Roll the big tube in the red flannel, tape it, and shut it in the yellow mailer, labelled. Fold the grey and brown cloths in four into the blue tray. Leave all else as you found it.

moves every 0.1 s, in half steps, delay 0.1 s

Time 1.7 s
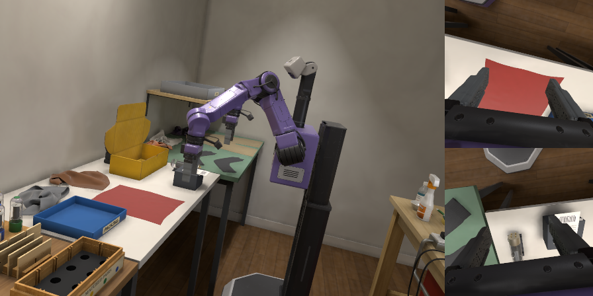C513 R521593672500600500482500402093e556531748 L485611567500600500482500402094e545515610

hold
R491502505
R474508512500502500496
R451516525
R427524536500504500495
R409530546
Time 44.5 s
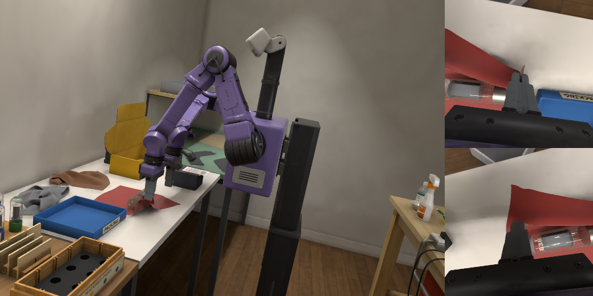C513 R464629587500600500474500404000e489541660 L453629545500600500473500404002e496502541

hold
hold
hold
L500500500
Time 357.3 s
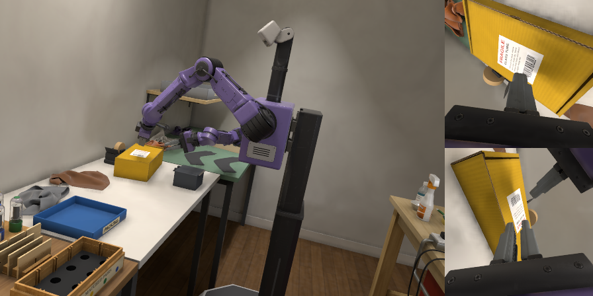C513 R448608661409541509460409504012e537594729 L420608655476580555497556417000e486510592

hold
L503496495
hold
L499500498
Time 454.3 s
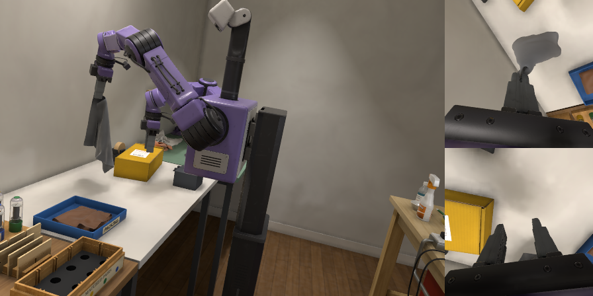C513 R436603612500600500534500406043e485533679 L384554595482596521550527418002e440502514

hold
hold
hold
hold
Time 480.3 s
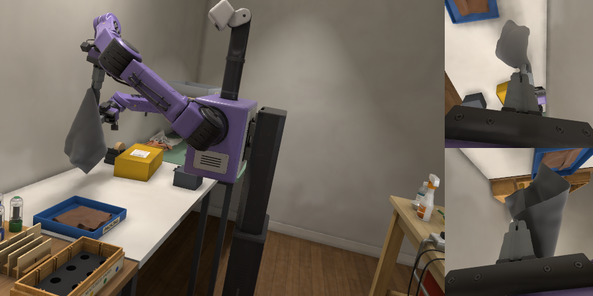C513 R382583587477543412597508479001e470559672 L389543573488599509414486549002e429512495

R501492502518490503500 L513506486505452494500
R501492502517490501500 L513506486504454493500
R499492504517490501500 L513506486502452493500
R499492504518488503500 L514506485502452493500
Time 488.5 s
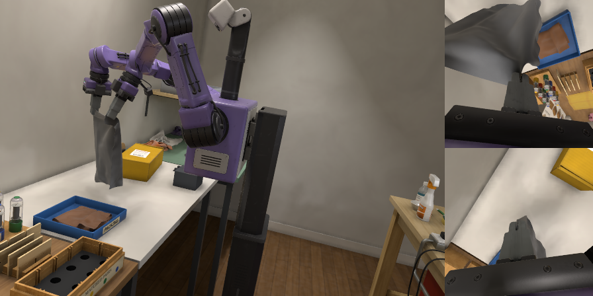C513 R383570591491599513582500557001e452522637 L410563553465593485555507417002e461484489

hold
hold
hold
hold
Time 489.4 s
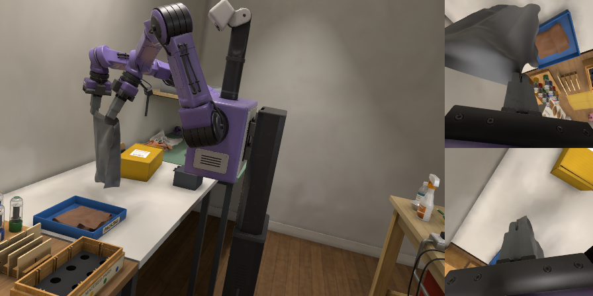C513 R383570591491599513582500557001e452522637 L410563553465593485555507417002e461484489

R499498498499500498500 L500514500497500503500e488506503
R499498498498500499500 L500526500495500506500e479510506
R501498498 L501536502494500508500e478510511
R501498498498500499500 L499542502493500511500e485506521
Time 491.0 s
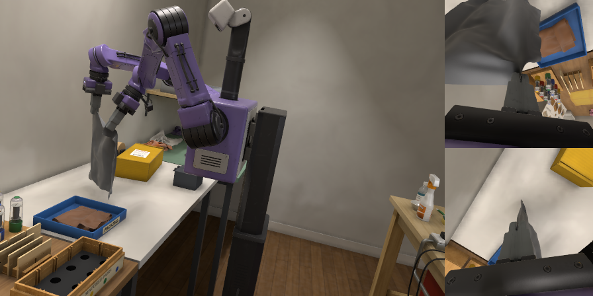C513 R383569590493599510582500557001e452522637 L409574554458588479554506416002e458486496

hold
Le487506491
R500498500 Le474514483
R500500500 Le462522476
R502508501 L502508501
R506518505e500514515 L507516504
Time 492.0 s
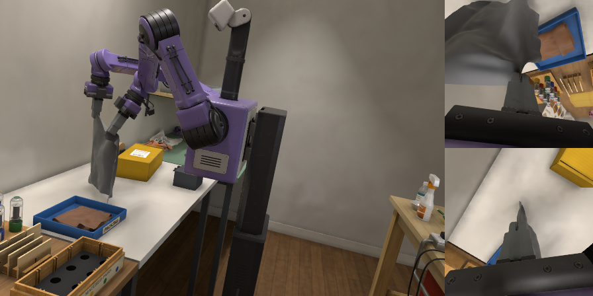C513 R385574591493599510582500557001e452524640 L411578555458588479554506416002e453489495

R546542530 L549538531507500489500
R551540531 L553536532507500489500
R551538533 L553534532507500489500
R550540533e527518555 L551536531506500492500
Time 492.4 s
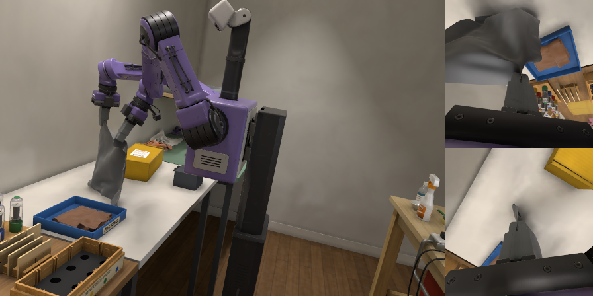C513 R392581596493599510582500557001e455526648 L419584559462590482555506416002e452489499

R550542533 L549538531506500492500
R549544531 L548540529506500492500
R547542532 L548542529504500493500
R546542530 L548542529504500493500
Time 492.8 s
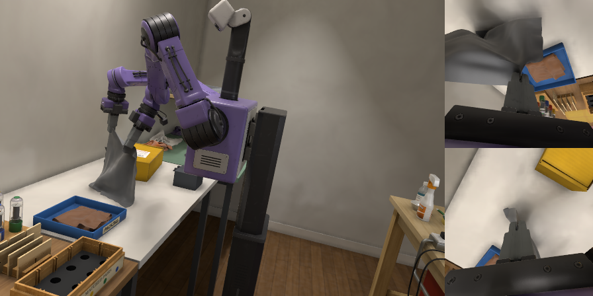C513 R399588601493599510582500557001e459528656 L426590564465592484555507417002e452490504

R547542532 L548542529505500494500e492512538
R548544529 L546542530505500494500
R549546531 L546542530505500494500
R546546530e531526541 L546542530506500492500
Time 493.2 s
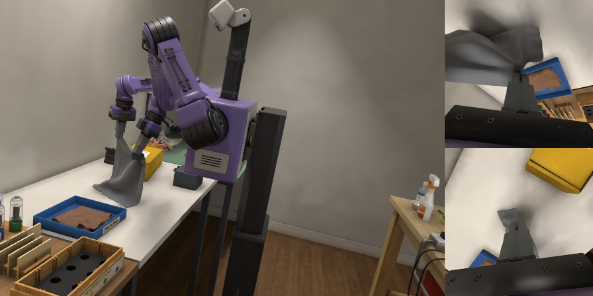C513 R406594606493599510582500557001e464531663 L433597569468594486555506417002e452491511

R546546530 L546544530
R545546531 L544544529506500492500
R545546531 L544546529
R545548531 L542546529505500494500e497522540
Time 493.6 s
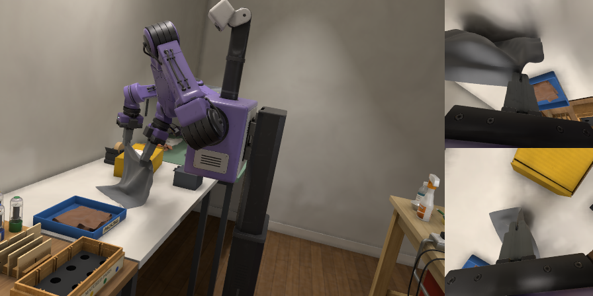C513 R414601610493599510582500557001e469535669 L440603573472595488555506417002e451494518

R546548530 L544546529505500494500
R546548528 L543546527506500492500
R539540526 L538540524e493524533
R532534522 L531532520e489524526
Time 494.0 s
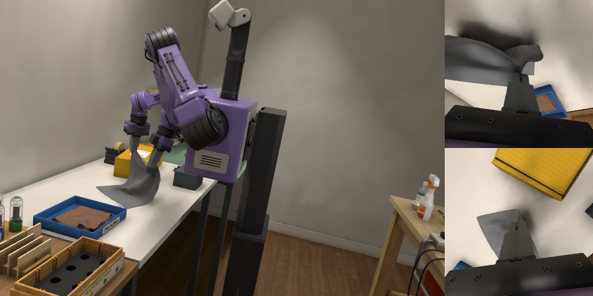C513 R421610616493599510582500557001e475539675 L447611578475596491556507417002e451498526

R521522515 L521522515503500497500
hold
hold
L502500499
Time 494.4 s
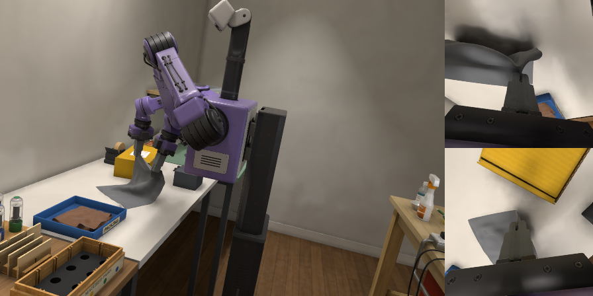C513 R424612617493599510582500557001e478540677 L450614580476597492556507417002e450500528

hold
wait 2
R493504492499496502500 L496506495499494498500
R483510484497492505500 L490514488499488498500
R471516473494486508500 L482526480501478496500
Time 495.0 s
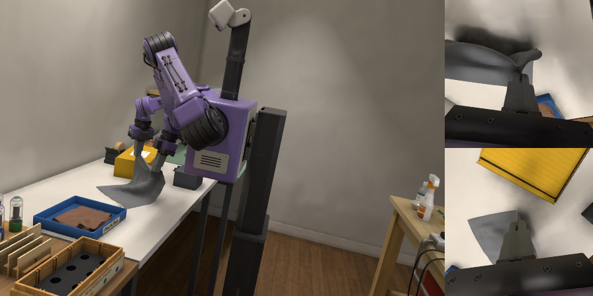C513 R424612617493599510582500557001e478541677 L450614580476597492556507417002e450500528

R460522464491480511500 L476534474502474493500
R453526460489478514500e478528488 L468536470502478493500
R450530457487480514500e475532485 L463534467502486493500
R450532457486486515500e477536486 L461532466
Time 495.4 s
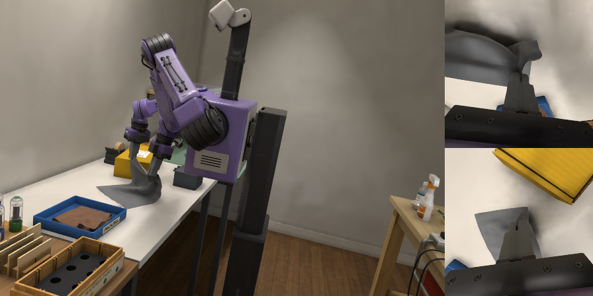C513 R419616613488599505577506564001e474543675 L447618577480598490565506425002e448502527

R450534458485492513500e480534489 L460530464501496496500
R449534461483496513500 L460530464501498496500
R451536462483498513500 L461530466502498493500
R452540464481498514500 L462534470e464524477
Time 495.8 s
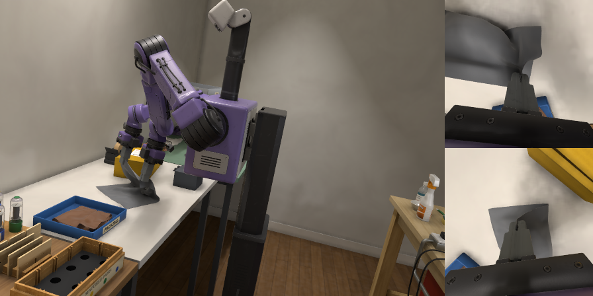C513 R410621605481598496572516568001e470549672 L440624571483598490568504427002e442505524

R454544466479498514500 L464540471502500493500
R459550468479498514500 L467544472
R463552473479498514500 L472546475501500496500
R470546477481500514500 L477540480501500496500
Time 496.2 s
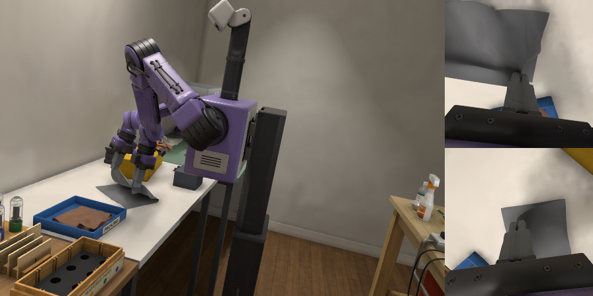C513 R404627601475596487570527566001e468553671 L435629567487599491568503427002e438508521

R478536482484500511500 L482532482
R486524489490500507500e504524501 L488520489
R492512494e504520501
Re505512503
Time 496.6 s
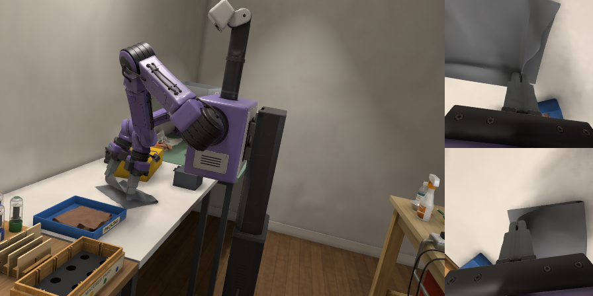C513 R400634597470593479568536564001e468558670 L432635564488599492568502427002e435511521

hold
hold
hold
R495504497497500503500 L496504495495498491500
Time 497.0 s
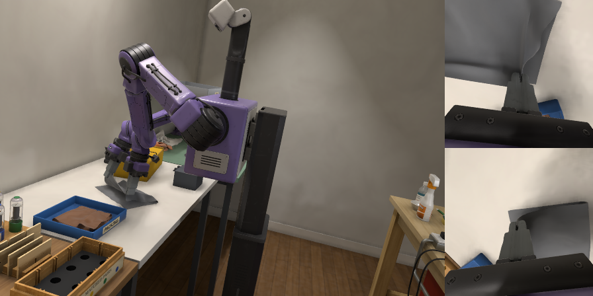C513 R400634597469593478568537564001e469560671 L432635564488599492568502427002e435512521

R492510494495500506500 L493508490492496479500
R489516491492500507500 L487514485488496472500
R486522489490498507500 L485520484487496469500e451562460
R486524489488498508500 L485524490490498472500
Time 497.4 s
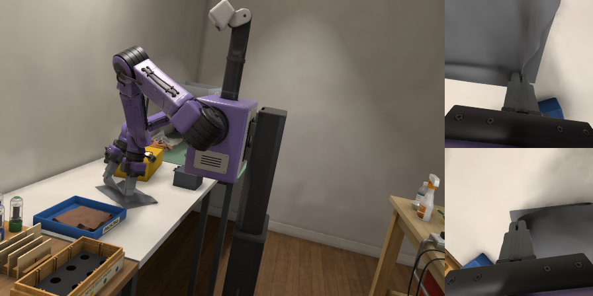C513 R399636596467591476567541562001e469561671 L430636563498599488569493428002e432515518

R487526491490498509500 L482526497496498478500
R490524495492498507500 L483526505503500489500
R493526496492498502500 L484526509510500497500
R495522497 L486524510513500502500
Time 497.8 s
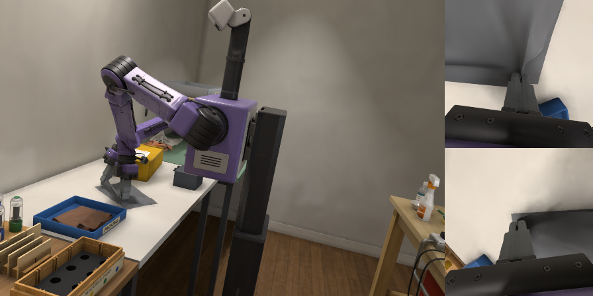C513 R397640595464588470564547561001e469564670 L427641563509599486568484428002e426525513

R499520496495498497500 L490522507516500506500
R499514498 L496516501517500509500
L505510494516500512500
L511504488514500513500
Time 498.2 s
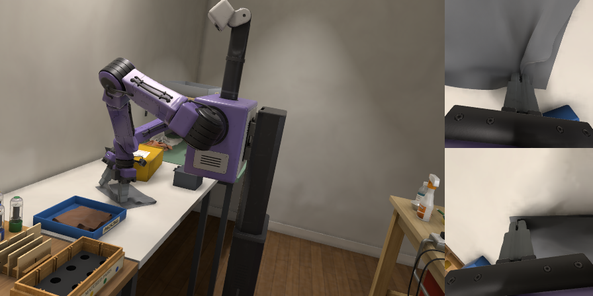C513 R396643595466588468564547560001e469565670 L426644563506600494568491427002e425525512

R502500499 L514500485512500511500e509476495
L513500488e507482494
Le503492495
hold
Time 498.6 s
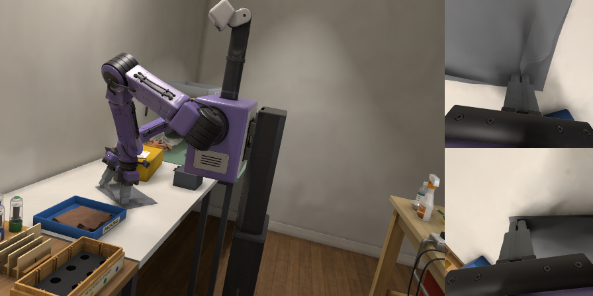C513 R397643594466588468564547560001e469565670 L428644562500600500568500427002e426521512

hold
hold
L501504498
L501508498
hold
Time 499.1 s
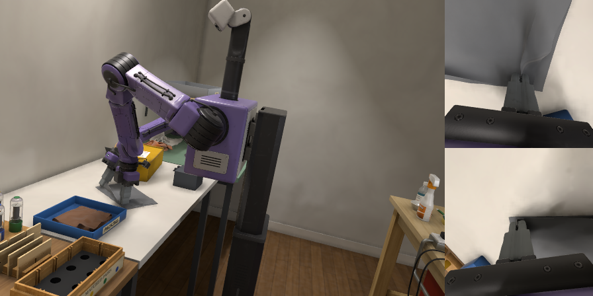C513 R397643594466588468564547560001e469565670 L428644561500600500568500427002e427521512

L503506497500500500511
L507504494
L511504488499500498517
L511502488
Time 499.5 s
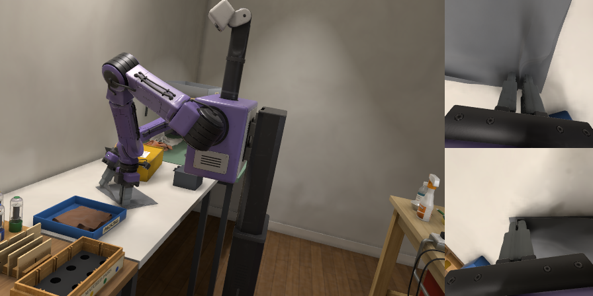C513 R397643595466588468564547560001e469565670 L429645561500600500568500427022e427521512

R499500498500500500512 L513502486499500498509
R499500498503500497500 L511502488500500500500
R496500495507500494500 L511502488500500500507
R491502490509500489500 L509502489
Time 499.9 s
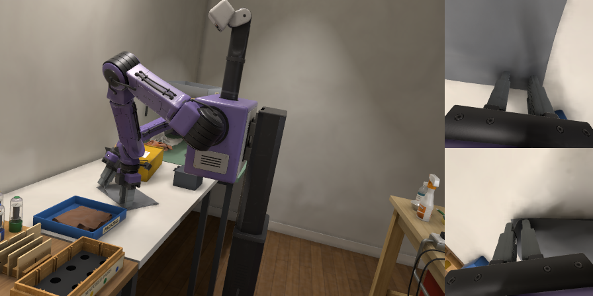C513 R396643594466589468565546561013e469565670 L430645559500600500568500427038e427520512

R483504484514500485500 L509502489
R477502480516500483500
R474498476517500480500
R477486480516500483500e454488449 L501492498
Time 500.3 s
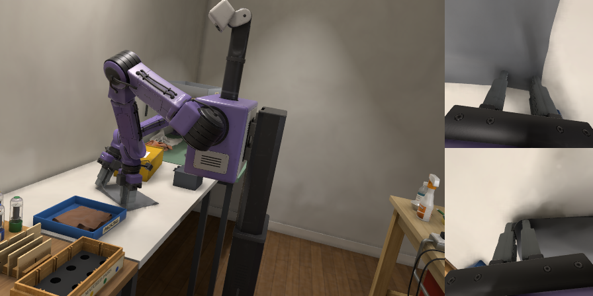C513 R394643592473593475568537564013e464564665 L431645558500600500568500427038e428519512

R482472482516500483506e462482457 L500478500500500500504
R493450490514500485500e473472471 L498454501
R501434498513500486500e480464481 L499436502
R504444501510500491500 L498444501
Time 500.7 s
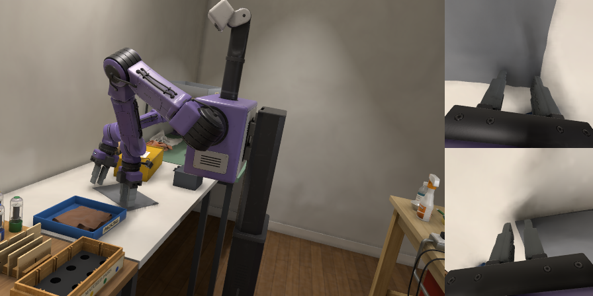C513 R392639590482597482570526566019e457561658 L431641557500600500568500427042e428517511

R505464503
L500486500
hold
hold
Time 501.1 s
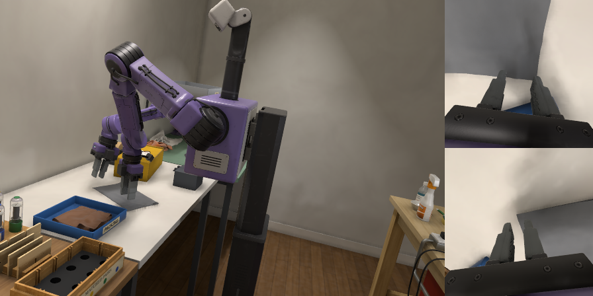C513 R392633590484598486571521567019e456557657 L431635558500600500568500427042e430513507

hold
R504498501501504498500 L498498501500508500500
R507498504501508498504 L496496501500516500503
R515496508501514496500 L493494504500530500500
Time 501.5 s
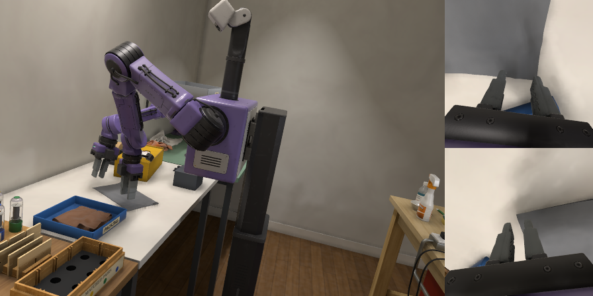C513 R393633590485598486572520566023e456557657 L431635558500600500566500425045e429513506

R520494511503520495503 L491492505500542500500e489514476
R525492513502524493500 L491490505500550500500e486518473
R525492515502526493500 L491490505500552500500e485520471
R525492515502526493500 L490490503500552500500
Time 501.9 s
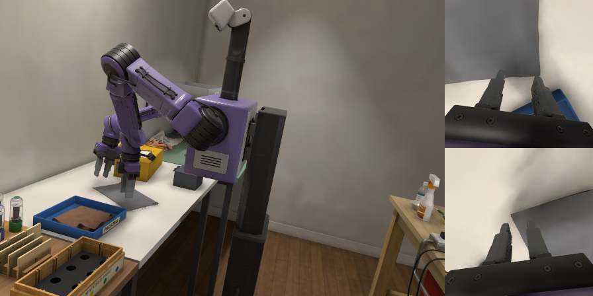C513 R395632592486598488579518559026e457555658 L430634558500600500550500413045e428515504

R525494515502526493505 L490490503500552500503
R527494515504526493500 L489490505500554500500
R527494515504526493503 L489488505500554500500
R527492515502526493500 L489490505500554500500e489518478
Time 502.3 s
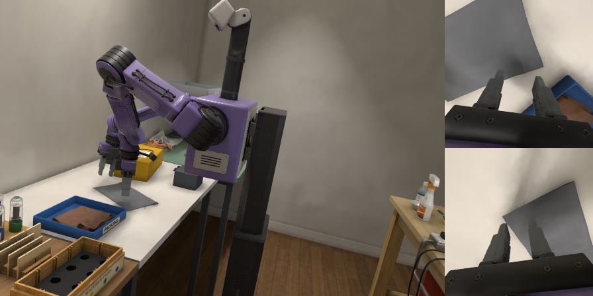C513 R399631594488599492587515547034e458553660 L428632559500600500524500403048e427517500

R527494515502526493500 L491490505500552500503e489520478
R525492513502526493500 L491490505500552500500
R525492513502526493505 L489490505500552500500
R525492515503526491500 L489490505500554500500
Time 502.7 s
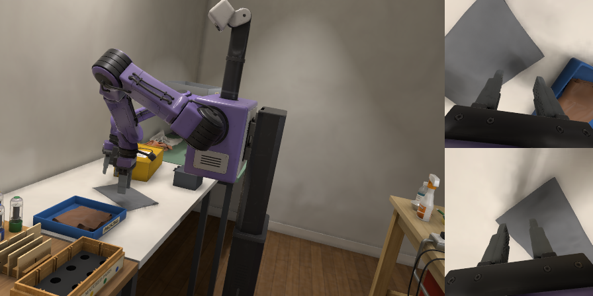C513 R403630596490599494593511535039e459550662 L427631560500600500496500400051e425520497

R527492515502526491503e510492512 L488490503500554500500
R527492515504526493500 L489488505500554500500e493516483
R527494513502526493500 L491488505500554500503e493518483
R527494513502526493500 L491490505500552500500e493520483
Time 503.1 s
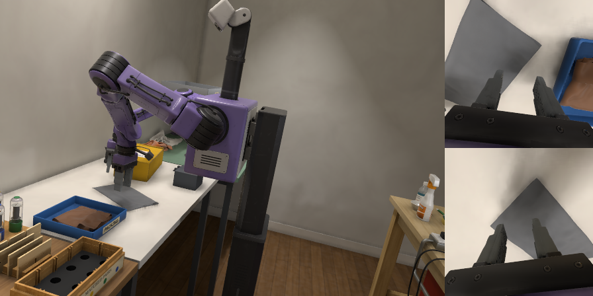C513 R407629599494600497597507522042e460549663 L425629561500600500467500405052e424522495

R525492515502526493505 L491490505500552500500e494518485
R527492515504526493500 L488490503500552500500e495518489
R527492515504526493500 L489490505500554500503e495516489
R527494513502526493500 L489490505500554500500e495518489
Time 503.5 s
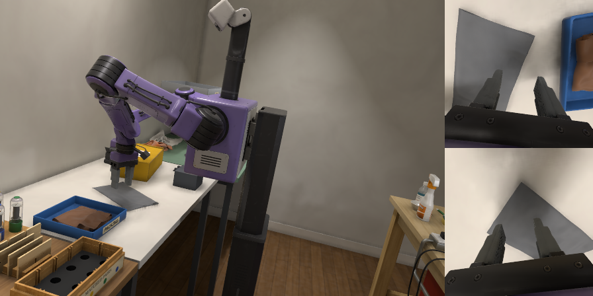C513 R411628601497600499600503508047e462547665 L423627561500600500442500418057e423525492

R528494509502526493504 L490492507500554500500
R528496502501528496500 L488496510501554502500
R526498496499528498500 L486498510502552501500
R527500494498526501500 L487500512502552501500
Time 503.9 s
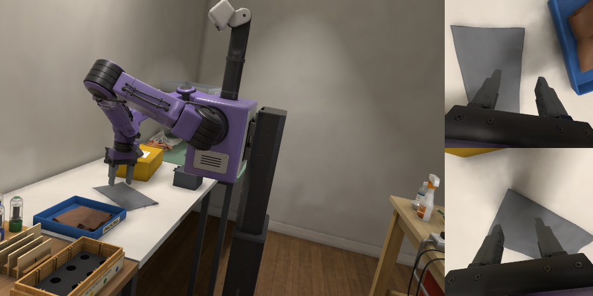C513 R415627602500600500600500494051e463545666 L422626562500600500421500438057e422527491

R525500493498526501500 L487500512502552499500e493522492
R527498492498526501500 L489500512502554499500e493526498
R527500492498528501503 L487500512502554499503e493528498
R527500492498528501500 L487500512502554499500e494522495
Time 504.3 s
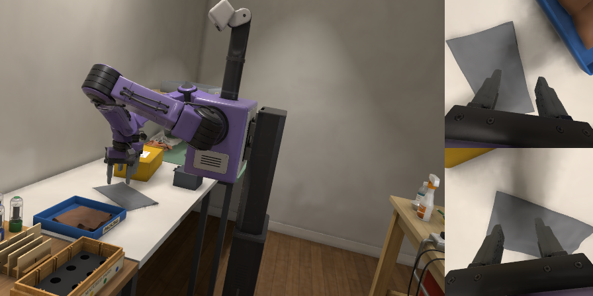C513 R420627601499600499598501478054e465543667 L419626564501600501406501466057e421531490

R526500490498528501500 L487500514502552499500e494522495
R526500490498526501500 L487500514502552501500e495520497
R526500490498526501500 L487500512502552501500e495522497
R527500492498526501500 L489500512502554501500e496522499
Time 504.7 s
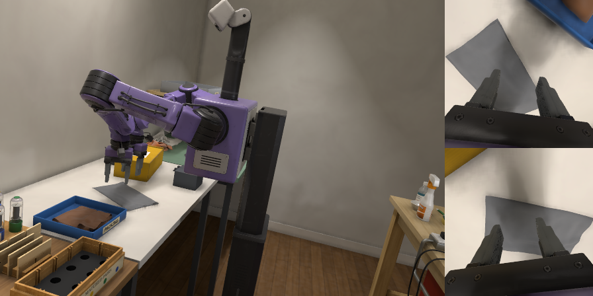C513 R424627599498600498593501464054e466542668 L417626567501600502400501494060e420535490

R527500492498526501503 L487500512502554499500e496522499
R527500492498528501500 L487500512502554499500e496520501
R527500492498528501503 L487500512502552499500e496522501
R527500492498528501500 L487500512502552499500e496522501
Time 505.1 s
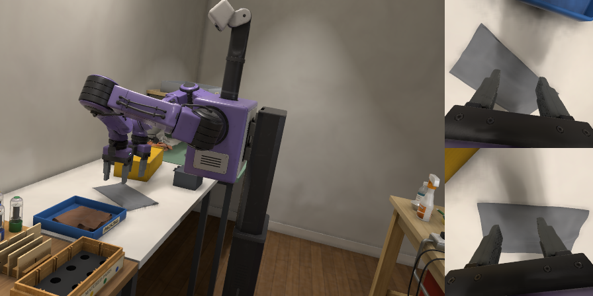C513 R428627598498600497588501452059e466542669 L416626568502600503402501519060e420537490

R527500492498526499500 L489500514502552499500e496524501
R526500490498526501500 L487498512502554501500
R526500490498526501500 L489500514502554501503
R526500490498528501500 L487500512502554501500
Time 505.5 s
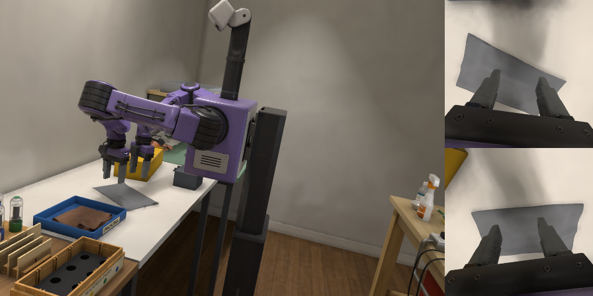C513 R432627597497600497580500440059e467541669 L414626570503600503411501546060e419541490

R527498492498526501503 L489500512502552499500
R523498493498524501500 L491500511502544499500
R519500494500518500500 L492500509502536499500
L495500506
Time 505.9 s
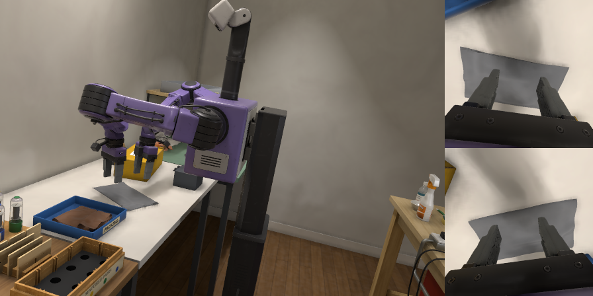C513 R435627596496600496571500430062e468539669 L412626572504600503426501568063e419543491

L497500503500512500500
L498500501
hold
hold
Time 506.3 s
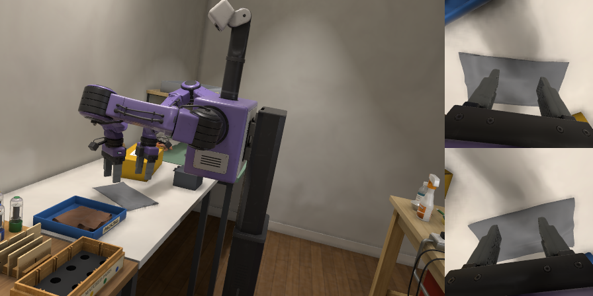C513 R436627596496600497569500427062e467539669 L412626572504600503432501573063e419544492

R499506498 L502506499501498502500e499508498
R497514497500498500500 L504514499501496502500e499516496
R494528493500494500500 L508528500501494502500e499516502
R491538490500492500500 L512538499500492500500e499520502
R488544489500490500500 L515544500498490501500
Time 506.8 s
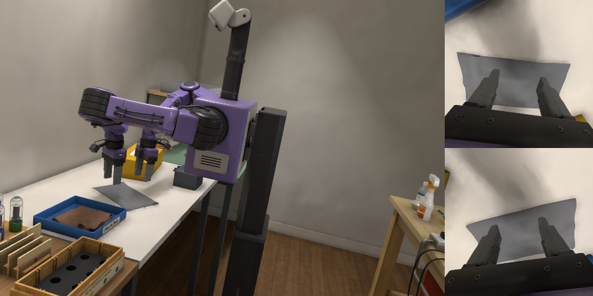C513 R436629595496600497570500428062e467540669 L412629572503600503430500572063e419546492

R488546489500490500500 L514548498498490501500
R488546489500490500500e481534485 L514548498499490502500
R488548489500490500500 L512548499499492502500
R491548492 L510550499499494502500
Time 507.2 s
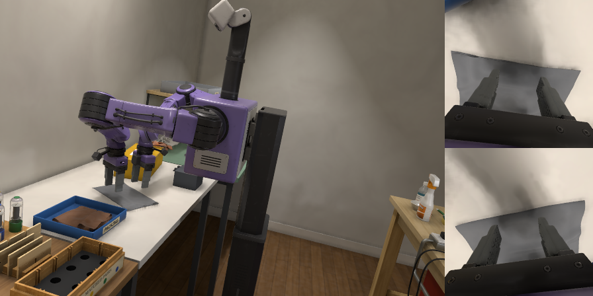C513 R434636593497600497574500432062e463544666 L414636572503600503426500568063e418548493

R496548495500496500500 L506548500497496503500
R499542498501498498500 L502542499497498503500e500522515
R500534500 L500534500e501522510
R500522500 L500522500
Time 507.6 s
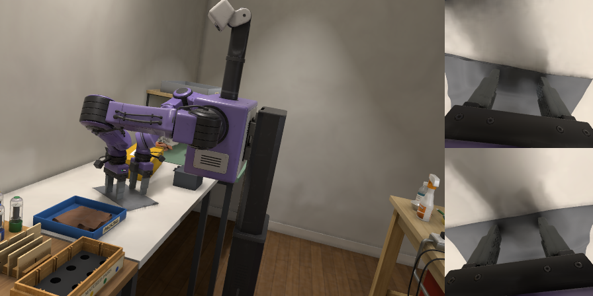C513 R433643592497600497575500434062e461548664 L415643572501600501425500566063e418551496

R500510500
hold
hold
hold
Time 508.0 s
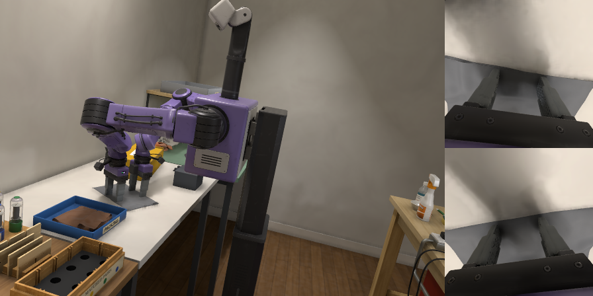C513 R433645592498600497575500434062e460549663 L415645572501600501425500566063e418553496

R500504500500500500495 L500504500500500500494
hold
hold
hold
R500504500500500500494 L500504500500500500495
